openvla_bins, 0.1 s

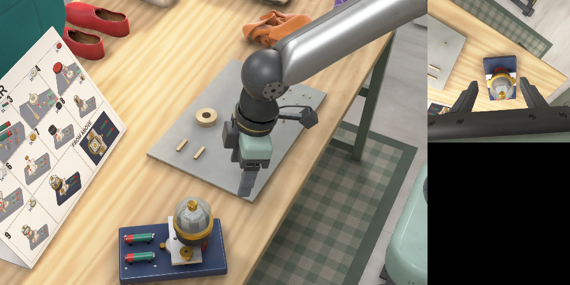R 48 54 1048, -14 70 70, 12 72 -68, 70. Base. Camera 1027, 0 -69 -73

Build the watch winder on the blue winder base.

128 128 128 128 128 128 162 128 128 128
